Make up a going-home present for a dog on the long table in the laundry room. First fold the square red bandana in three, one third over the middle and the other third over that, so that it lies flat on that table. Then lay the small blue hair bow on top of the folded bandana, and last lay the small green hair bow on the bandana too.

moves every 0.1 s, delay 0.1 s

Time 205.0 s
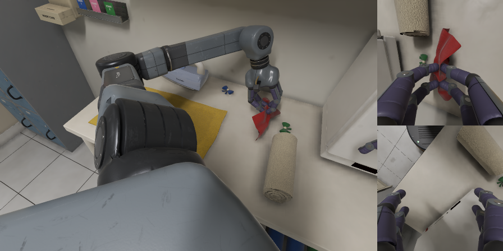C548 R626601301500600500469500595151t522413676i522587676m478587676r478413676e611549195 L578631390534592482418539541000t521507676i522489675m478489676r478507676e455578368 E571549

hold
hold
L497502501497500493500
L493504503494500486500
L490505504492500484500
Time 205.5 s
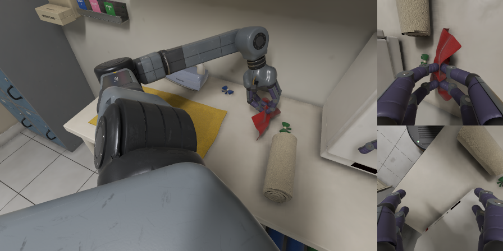C548 R625601302500600500469500595151t522413676i522587676m478587676r478413676e611549195 L578631390538590480419543541000t521507676i522489675m478489676r478507676e454581366 E571549

L490504504492500485500
L491506504493499485500
L491508505493499485500
L485512507494500488500
L479516510496500491500
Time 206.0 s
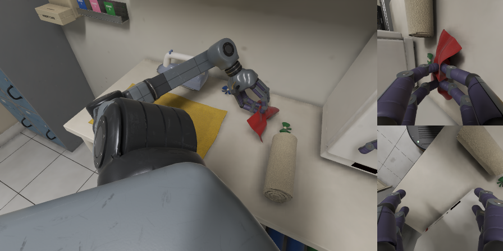C548 R626601301500600500469500595151t522413676i522587676m478587676r478413676e611549195 L574633392563571469436570532000t522507676i522489675m478489676r478507676e447599352 E571549

L478516510499500498500
L480514509502500505500
L484510508505500510500
L488509506507500514500
L492506504507500516500
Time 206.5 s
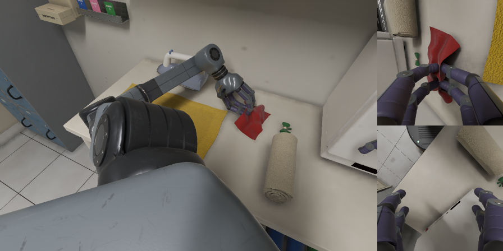C548 R626601301500600500469500595151t522413676i522587676m478587676r478413676e611549195 L562642398561574470434568533000t522507676i522489675m478489676r478507676e443601347 E571549

L494503503507500515500
L497501502505500509500
hold
hold
hold
L500500499501500503500t501481489i500528485m500528485r500471483
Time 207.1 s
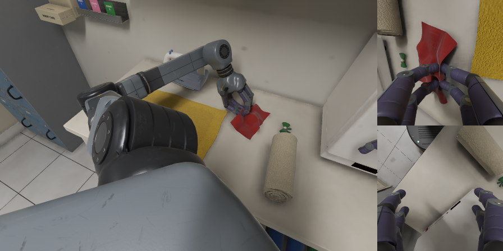C548 R626601301500600500469500595151t522413676i522587676m478587676r478413676e611549195 L559644400547585477424552538000t522507676i522489675m478489676r478507676e442593353 E571549

L500500499502500505500t501499496i500508494m500508494r500493493
L501499499503500505500t501520500i500485500m500485500r500518499
L501499499503500505500t500522500i500476501m500476501r500527500
L500499500503500506500t500524501i500474503m500474502r500528502
L500499500502500506500t500512500i500487501m500487500r500515500
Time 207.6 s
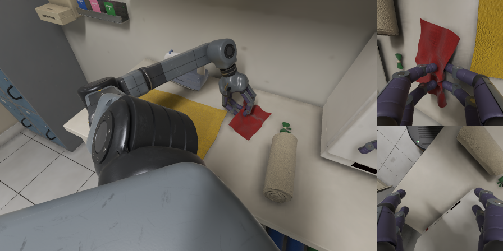C548 R626601301500600500469500595151t522413676i522587676m478587676r478413676e611549195 L559644399541589480421546540015t522518675i522484674m478484674r478515674e443589356 E571549

L501501499502500506500t500509501m500496500r500505500
R500500500 L500501500503500505500t500506501r500502500
L499494500503501505500t500506501r500502501
L499486499502501505500t500506501r500501500
L501478497503501506500t500500501
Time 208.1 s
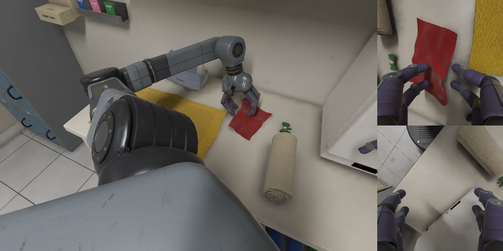C548 R626601301500600500469500595151t522413676i522587676m478587676r478413676e611549195 L559643400531594485416535542050t522535675i522465676m478465676r478535675e445584360 E571549

L503474493504501507500t500497500r500499500
L507475487505503509500
L511478483506504512500
L513481481506504512500t500499500
L513482482505504510500
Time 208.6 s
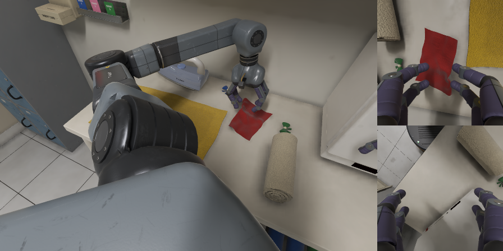C548 R626601301500600500469500595151t522413676i522587676m478587676r478413676e611549195 L561630395514599493414516548051t522535676i522465676m478465676r478535676e452574367 E571549

L511485484504504508500
L508488488504503506500
L504493493502502504500
hold
L500500500
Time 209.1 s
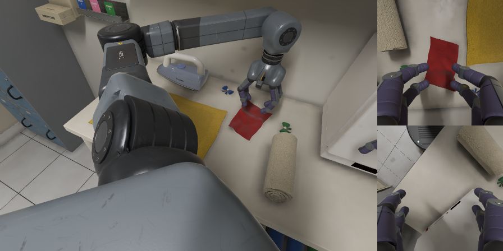C548 R626601301500600500469500595151t522413676i522587676m478587676r478413676e611549195 L566623388500600500416500554050t522535676i522465676m478465676r478535676e461561373 E571549

hold
L500502501t500502500i500498500m500498500r500502500
L501510504500502500500
L502520508500504500500
L503527512500505500500
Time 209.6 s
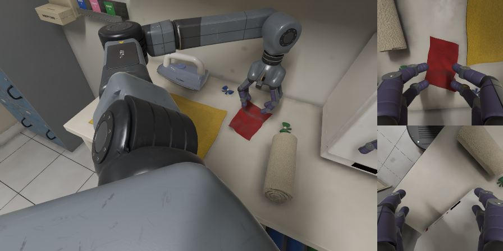C548 R626601301500600500469500595151t522413676i522587676m478587676r478413676e611549195 L566625388500600500417500555053t522536676i522464676m478464676r478536676e462561373 E571549

L503529513500505500500
L502528509
L501525505500502499500
L501521502
L500519501
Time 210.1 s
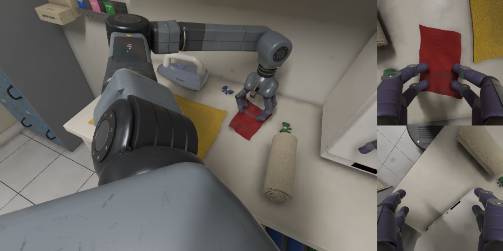C548 R625601301500600500469500595151t522413676i522587676m478587676r478413676e611549194 L567640394499600500421500561054t522537676i522464676m478463676r478536676e465557375 E571549

L500515500
L500510500
L500506500
L499506500
hold
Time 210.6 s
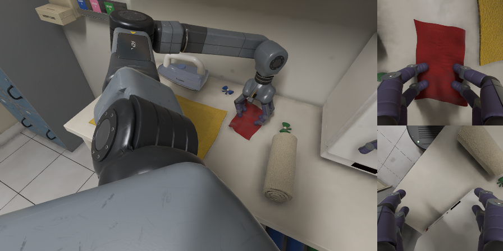C548 R626601302500600500469500595151t522413676i522587676m478587676r478413676e612549195 L568646394500600500421500561054t522537676i522464676m478463676r478536675e467555376 E571549

Lr500500501
Lt500496500i500503501m500504500r500497501
Lt500495500i500504500m500505500r500496500
Lt500495500i500504500r500496500
Lt500495500i500505500m500505500r500496500
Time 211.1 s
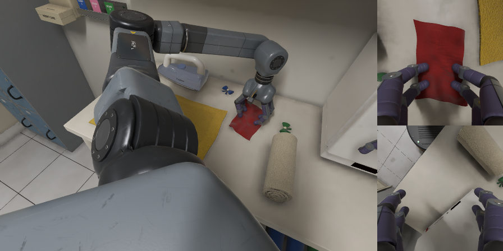C548 R626601302500600500469500595151t522413676i522587676m478587676r478413676e612549195 L568646394500600500421500561049t522534676i522466676m478466676r478535676e467555376 E571549

Lt500495500m500505500r500496500
Lt500496500i500504500
Lt500496500i500504500m500504500r500496500
Lt500496500m500504500
Lt500496501i500504501m500504501r500497501
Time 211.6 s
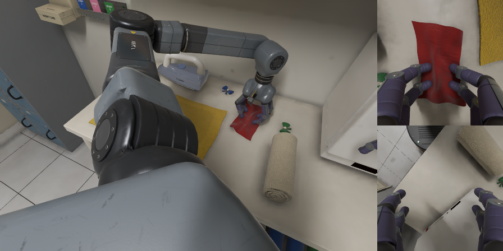C548 R626601302500600500469500595151t522413676i522587676m478587676r478413676e611549195 L568646394500600500421500561037t522528675i522472675m478473676r478530675e467555376 E571549

Lt500496501m500504501r500497501
Lt500496500i500504500m500505500r500497500
L499506500t500495500i500505500m500506500r500496500
Lt500495500i500505500m500505500r500496500
Li500504500m500505500
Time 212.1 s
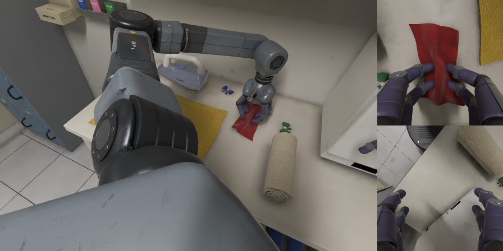C548 R626601302500600500469500595151t522413676i522587676m478587676r478413676e611549195 L568646394500600500421500561024t522521675i522477676m478479676r478525675e467555376 E571549

Lt500496500i500504500m500505500r500497500
Li500504500m500505500r500497500
Lt500497501i500504501m500505500r500497501
Lt500497501i500504501m500504500r500497501
Lt500497501i500504500m500504500r500497501
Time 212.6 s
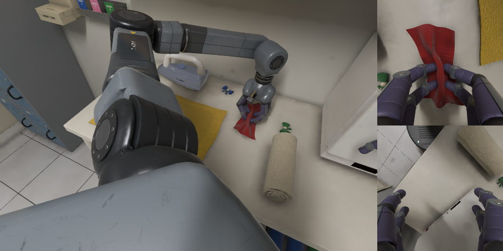C548 R626601302500600500469500595151t522413676i522587676m478587676r478413676e611549195 L568646394500600500421500561011t522514675i522484676m478487676r478520675e467555376 E571549

Lt500496500i500505500m500505500r500496500
Lt500501500i500506500m500505500r500495500
Lt500501500i500502500m500505500
Lm500506499r500495500
Lm500506499r500495500
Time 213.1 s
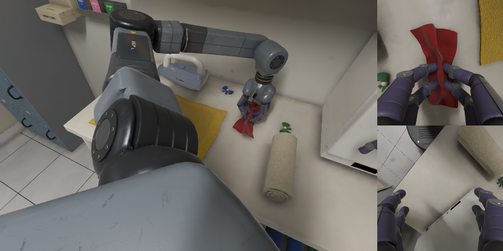C548 R626601302500600500469500595151t522413676i522587676m478587676r478413676e611549195 L568646394500600500421500561006t522513676i522487676m478492676r478515676e467555376 E571549

Lt500497499i500506498m500506497r500495498
Lt500488495i500519492m500519491r500483493
Lt500480491i500530485m500530483r500472486
Lt500479489i500531482m500533480r500468483
hold
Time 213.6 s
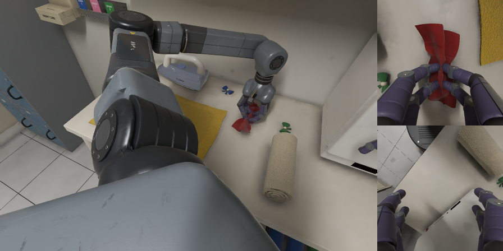C548 R626601302500600500469500595151t522413676i522587676m478587676r478413676e611549195 L568646394500600500421500561001t522510675i522491675m478493676r478514675e467555375 E571549

hold
hold
hold
L508502494500495500500
L517498487499491500500
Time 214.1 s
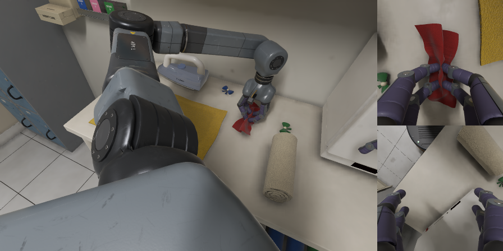C548 R626601302500600500469500595151t522413676i522587676m478587676r478413676e611549195 L569646394500600500420500560000t522510675i522491675m478494676r478513675e467555375 E571549

L522494484497490497500
L522491484496489492500
L512491489494492489500
L503491495493496486500
L498492500492498484500e463540487
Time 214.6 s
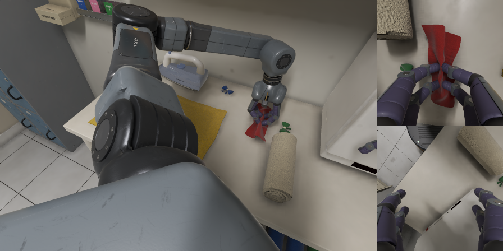C548 R625601301500600500469500595151t522413676i522587676m478587676r478413676e611549195 L578643387512599494412514546000t522510675i522491675m478494676r478513675e469553376 E571549

L495494502492499484500e466538484
L494495503492500485500e468537481
L495494502492500485500
L493495503493500485500
L491496504493500484500
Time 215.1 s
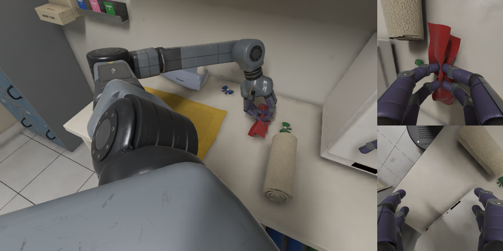C548 R626601301500600500469500595151t522413676i522587676m478587676r478413676e611549195 L577639387538590480419543540000t522510674i522491675m478494676r478513675e451574367 E571549

L490497505492500484500
L490498505492500485500
L489499505493500485500
L488501505493500484500
L487501506492500484500
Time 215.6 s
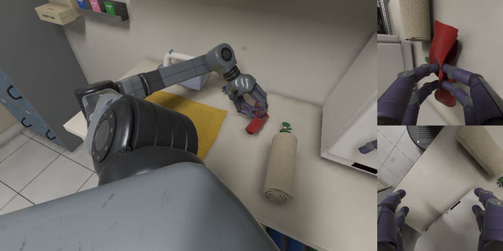C548 R625601301500600500469500595151t522413676i522587676m478587676r478413676e611549195 L571636390565569468438572531000t522510674i522491675m478493676r478513674e441591353 E571549

L488501506492500486500
L493501503496500492500
L498501501499500497500
hold
L500500499
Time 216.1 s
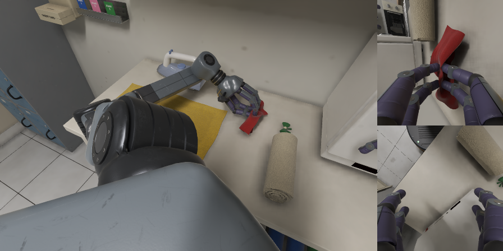C548 R626601301500600500469500595151t522413676i522587676m478587676r478413676e611549194 L568636392575554462452584524000t522509674i522491675m478493676r478512674e439601345 E571549

hold
hold
hold
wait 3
L493500490500498500500
L486500480500495500500
